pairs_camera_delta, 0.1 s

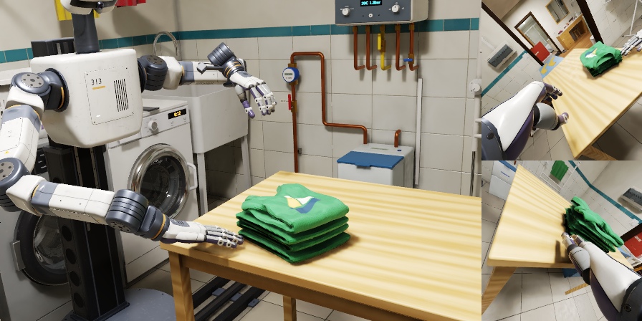R -94 233 1148, 27 89 36, 87 -39 31, 30, tips 55 104 74, 27 143 97, 4 153 102, -18 145 97, -40 123 85. L 39 -141 1527, 23 97 8, -62 8 78, 45, tips 15 -40 124, 21 -100 126, 4 -100 125, -13 -100 122, -28 -100 105. Base. Camera 1314, -7 -96 -28

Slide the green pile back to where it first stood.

R: position x=+1 y=-2 z=+5 rotation rx=+0.0 ry=+0.5 rz=+0.1 grip=+1 thumb thumb_x=+0 thumb_y=+0 thumb_z=+0 index index_x=+0 index_y=+0 index_z=+1 middle middle_x=+0 middle_y=+0 middle_z=+0 ring ring_x=+0 ring_y=+0 ring_z=+0 | L: position x=+0 y=+0 z=+0 grip=+1 thumb thumb_x=+0 thumb_y=+0 thumb_z=+0 index index_x=+0 index_y=+0 index_z=+0 middle middle_x=+0 middle_y=+0 middle_z=+0 ring ring_x=+0 ring_y=+1 ring_z=+1 | base forward=+0 left=+0 turn_left=+0.0
